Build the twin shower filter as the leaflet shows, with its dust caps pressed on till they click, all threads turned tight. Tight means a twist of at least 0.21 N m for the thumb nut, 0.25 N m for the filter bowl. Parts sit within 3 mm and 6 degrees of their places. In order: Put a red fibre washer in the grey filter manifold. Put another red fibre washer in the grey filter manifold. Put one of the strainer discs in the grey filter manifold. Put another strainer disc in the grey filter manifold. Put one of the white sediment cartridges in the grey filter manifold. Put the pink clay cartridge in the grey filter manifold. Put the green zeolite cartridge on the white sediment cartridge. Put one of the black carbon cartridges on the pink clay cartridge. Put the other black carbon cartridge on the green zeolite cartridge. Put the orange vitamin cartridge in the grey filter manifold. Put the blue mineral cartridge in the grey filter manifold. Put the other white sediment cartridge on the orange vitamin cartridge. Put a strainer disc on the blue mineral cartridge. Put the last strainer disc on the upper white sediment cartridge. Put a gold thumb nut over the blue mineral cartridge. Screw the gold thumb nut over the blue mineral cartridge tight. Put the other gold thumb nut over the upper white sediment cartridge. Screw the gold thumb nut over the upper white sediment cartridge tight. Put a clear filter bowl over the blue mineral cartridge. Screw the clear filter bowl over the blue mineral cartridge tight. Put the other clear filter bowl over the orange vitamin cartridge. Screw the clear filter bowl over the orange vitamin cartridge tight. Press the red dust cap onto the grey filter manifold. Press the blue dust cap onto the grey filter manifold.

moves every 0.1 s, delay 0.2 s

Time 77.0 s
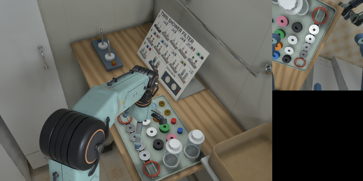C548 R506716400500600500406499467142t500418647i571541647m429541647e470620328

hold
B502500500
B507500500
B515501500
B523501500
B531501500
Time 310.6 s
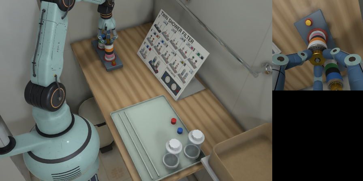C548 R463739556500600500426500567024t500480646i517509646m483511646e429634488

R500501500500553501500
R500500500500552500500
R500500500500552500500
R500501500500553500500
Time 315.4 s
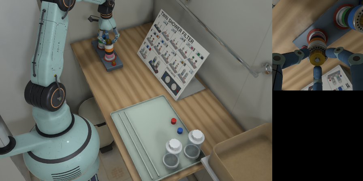C548 R463739557499600500562501578036t500474647i523513647m477513647e429635488

R500500500500445500500
R500500500500445500500
R500500500500445500500
R500500500500445500500
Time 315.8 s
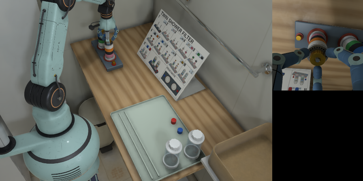C548 R463739556499600500484500599036t500474647i523513647m477513647e429635488

R500500500501445500500
R500500500501445500500
R500500500500445499500
R499500500500446499500
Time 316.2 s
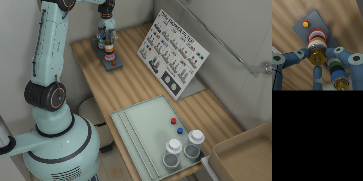C548 R463739556499600500416499555036t500474647i523513647m477513647e429635488

R499500500500445500500
R500500500500446500500
R501500500500445500500
R500500500500457500500
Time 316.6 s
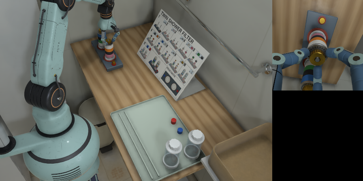C548 R463739556499600500403499476036t500474647i523513647m477513647e429634488

R500500500500479500500
hold
hold
Rt500505500i496498500m504498500
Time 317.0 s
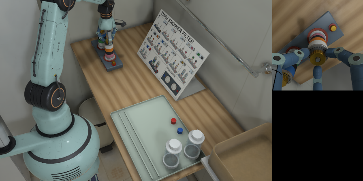C548 R463739556499600500433499426036t500474647i523513647m477513647e429635488

hold
Rt500505500i496498500m504498500
Rt500505500i496498500m504498500
Rt500501500i496497500m504498500
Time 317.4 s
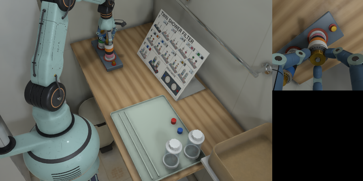C548 R463739556499600500433499425031t500477647i520512647m479512647e429635488

Ri500500499m504497500
Rt500506497i492496496m507496496
Rt500513494i485492492m514492492
R500500500500504500500t500516493i482490490m517490490
R500500500500523500500t500512495i485492493m513492493
R500500500500543500500
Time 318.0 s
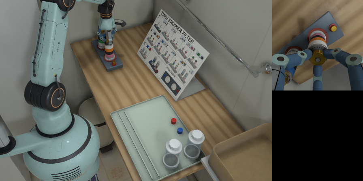C548 R463739557499600500433499426024t500480646i518510646m483510646e429635488

R500500500500553500500
R500500500500555500500t500513495i484491492m515491492
R500499500500554500500t500514493i482489490m517490490
R500499500500555500500t500516492i480488489m519489489
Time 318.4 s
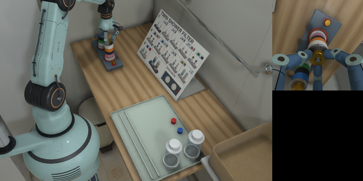C548 R463739557499600500404499471024t500480646i518510646m483510646e429635488

R499500500500556500500
R499499500500555500500m518488489
R499499500500555501500
R500499500500554501500
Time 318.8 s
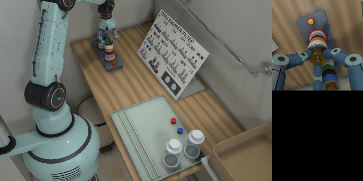C548 R463739556500600500414500550023t500481646i518510646m483510646e429634488

R500499500500555500500
R500499500500556500500
R499499500500555500500
R500499500500555500500
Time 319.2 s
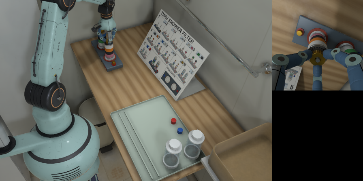C548 R463739556499600500478500598023t500480646i517510646m483509646e429634488

R500499500500555500500
R500499500500554500500
R500499500500555500500
R500499500500555500500
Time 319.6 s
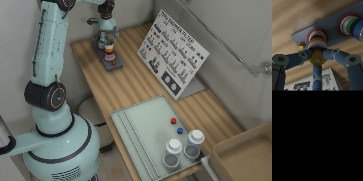C548 R463739556500600500566500575023t500480646i517510646m483509646e429634488

R500499500500555500500
R500499500500554500500
R500499500500554500500
R500499500500556500500
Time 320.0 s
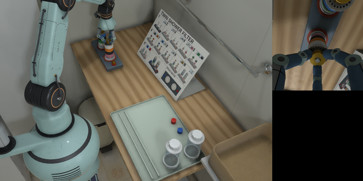C548 R463739556499600500599501512023t500480646i517510646m483509646e429635488

R500499500500555500500
R500499500500554500500
R500499500500555500500
R500499500500555500500
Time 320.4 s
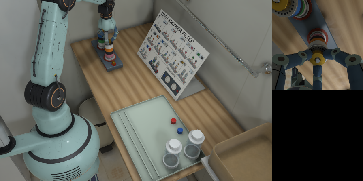C548 R463739556499600500577500436023t500480646i517510646m483509646e429635488

R500499500500555500500
R500499500500551500500
R500499500500532500500
Ri482488489m519490489
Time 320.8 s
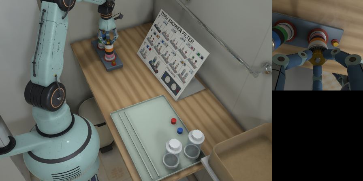C548 R463739556499600500495500400023t500480646i517510646m483509646e429634488

R500498500500502500500
hold
hold
hold
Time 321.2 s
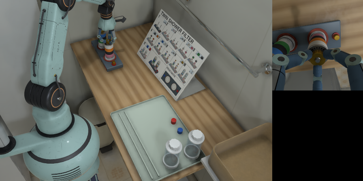C548 R463739556499600500476500403023t500480646i517510646m483510646e429634488

hold
R500498500
R500497500
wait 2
Rt500508496i490494495m510494495
Rt500499500i499500500m501500500
Rt500498500i502501500m498501500
Rt500496500i503502500m497502500
Rt500496500i503501499m497502499
hold
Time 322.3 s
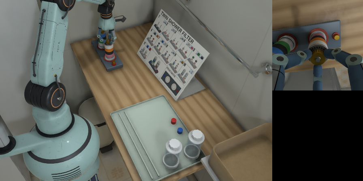C548 R463739557499600500476500403028t500478646i519511647m481511647e429634488

Rt500498500i502501500m498501500
Rm498501500
R500500500500487500500t500499500
R500500500500465500500
R500500500500451500500i501501500
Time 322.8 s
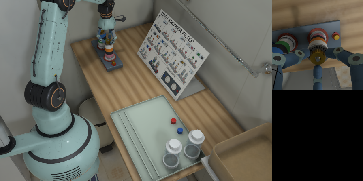C548 R463739556499600500479500402035t500475646i522512646m478513646e429634488

R500500500500447500500
R500500500500445500500
R500500500500444500500
R500500500500445500500
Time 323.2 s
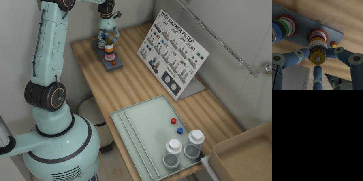C548 R463739556499600500539500408036t500474646i523513646m477513646e429634488

R500501500500445500500
R500501500501445500500
R500500500501446500500
R500499500500445500500
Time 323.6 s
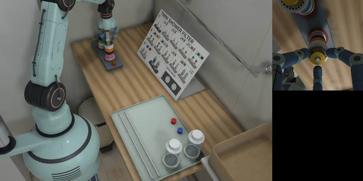C548 R463739556499600500597501477036t500474646i523513646m477513646e429634488

R500500500500445500500
R500500500500445500500
R500500500500445500500
R500500500500446500500
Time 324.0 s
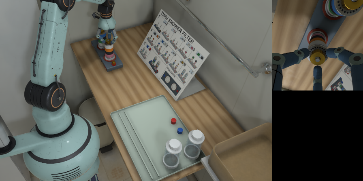C548 R463739556499600500588501547036t500474646i523513646m477513646e429634488

R500500500500446500500
R500500500500445500500
R500500500500445500500
R500501500500445500500
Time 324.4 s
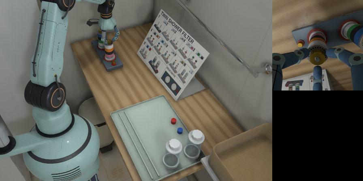C548 R463739556499600500525500597036t500474646i523513646m477513646e429634488

R500500500500446500500
R500500500500445500500
R500500500501445500500
R500500500501445500500
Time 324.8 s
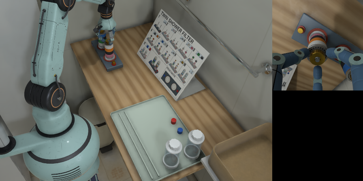C548 R463739556499600500438500578036t500474646i523513646m477513646e429634488

R500500500500444499500
R500500500500444499500
R500500500500446500500
R500500500500445500500
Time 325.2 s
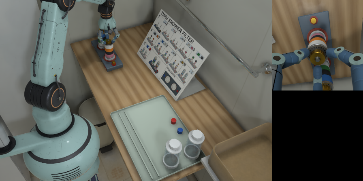C548 R463739556499600500401499516036t500474646i523513646m477513646e429634488

R500500500500445500500
R500500500500457500500
R500500500500479500500
hold
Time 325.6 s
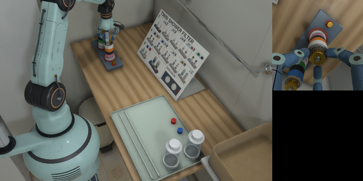C548 R463739556499600500421499439036t500474646i523513646m477513646e429634488

hold
hold
hold
R500501500
R500502500
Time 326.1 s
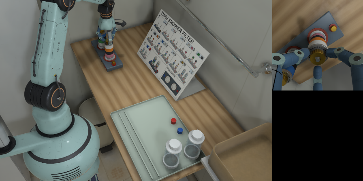C548 R463739556499600500434499425036t500474646i523513646m477513646e429634488

hold
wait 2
Rt500505500i497498500m503498500
hold
Ri497498500
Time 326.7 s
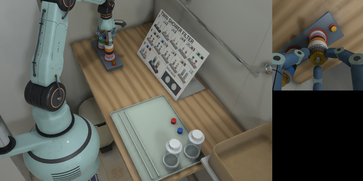C548 R463739556499600500433499425036t500474646i523513646m477513646e429635488

Rt500505500i496498500m503498500
Rt500500501i496498500m503498500
Rt500499500
Ri501500500m501499500
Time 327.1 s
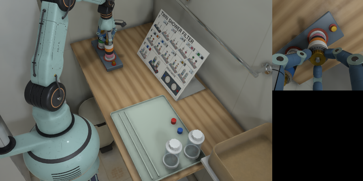C548 R463739557499600500433499425028t500479647i519511646m481511646e429635488

Rt500508497i493496497m506497497
Rt500515494i485491492m514492493
Rt500519492i479488488m520489489
R500500500500512500500t500512495i486492493m513492494
R500500500500534500500
R500500499500550500500
R500500500500554500500t500512495i485492493m513491493
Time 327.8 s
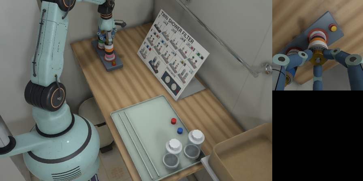C548 R463739557499600500428499430023t500481646i518510646m483510646e429635488

R500500500500554500500t500514494i483491491m516490491
R499500500500555500500t500515493i481489490m518489490
R499500500500555500500t500516492i480489489m518489489
R500500500500555500500
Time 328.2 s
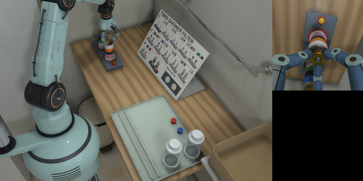C548 R463739556500600500401500511023t500481646i517510646m483510646e429635488

R500499500500556501500
R499499500500555501500
R499500500500555500500
R499499500500554500500
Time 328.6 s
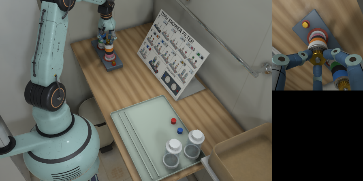C548 R463739556499600500433500574023t500481646i517510646m483510646e429635488

R500499500500555500500
R500499501500555500500
R500499501500556500500
R500499500500555501500
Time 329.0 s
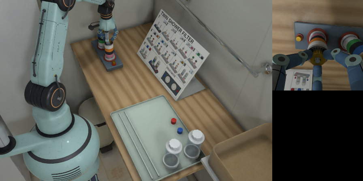C548 R463740556500600500519500598023t500481646i517510646m483510646e429635488

R500499500500555501500
R500499500500555500500
R500499500500555500500
R500499500500555500500
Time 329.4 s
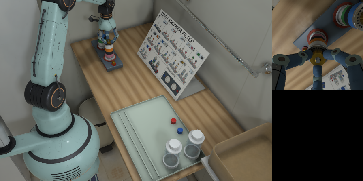C548 R463740556499600500585501552023t500481646i517510646m483510646e429635488

R500499500500555500500
R500499500500555500500
R500499500500556500500
R500499500500555500500
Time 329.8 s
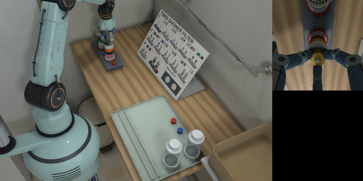C548 R463740556499600500599501483023t500481646i517510646m483510646e429635488

R500499500500554500500
R500499500499555500500
R500499500499555500500i481489489m519490489
R500499500500556500500
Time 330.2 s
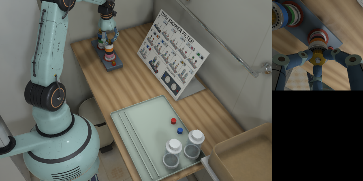C548 R463740556499600500545500411023t500481646i517510646m483510646e429635488

R500499500500543500500
R500499500500521500500
Rt500514494i484491492m516491492
Rt500511495i487493493m513493494
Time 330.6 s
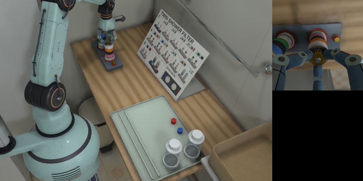C548 R463740557499600500481500402023t500481646i517510646m483510646e429635489

hold
Ri486493493
Rt500509496i489494495m510494495
Rt500503499i496498499m503498499
Rt500499500i501500500m499500500
Rt500497500i503501500m497502500
Rt500495500i504502500m496502500
hold
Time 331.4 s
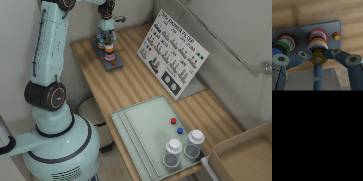C548 R463739557499600500476500403027t500479647i519511647m482511646e429635488

Rt500497500
Rt500498500
R500500500500496500500m499500500
R500500500500478500500i501500500
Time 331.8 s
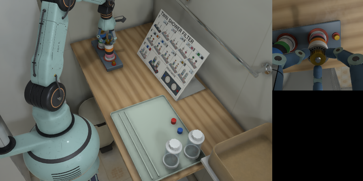C548 R463739557499600500476500403034t500475647i522513647m479513646e429635488

R500500500500458500500
R500500500500449500500
R500500500500448500500
R500500500500447500500
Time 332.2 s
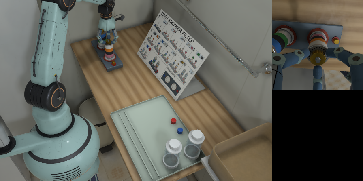C548 R463739557499600500509500400036t500474647i523513647m478513646e429635488

R500500500500447500500
R500500500501447500500
R500500500501447500500
R500500499500447500500
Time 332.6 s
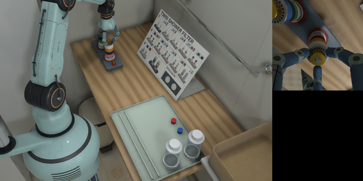C548 R463739557499600499577500437036t500474647i523513647m478513646e429635489

R500500500500447500500
R500500500500446500500
R500500500500448500500
R500500500500447500500
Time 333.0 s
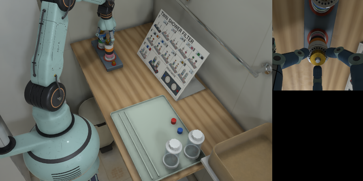C548 R463739556499600500599501512036t500474647i523513647m478513646e429635488

R500500500500447500500
R500501500500447500500
R500501500500448500500
R500500500500448500500
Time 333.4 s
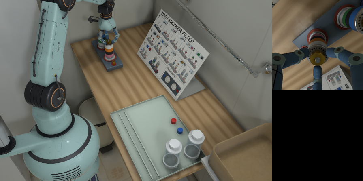C548 R463739556499600500552500585036t500474647i523513647m478513646e429635488

R500500500500447500500
R500500500500447500500
R500500500500447500500
R500500500500448500500
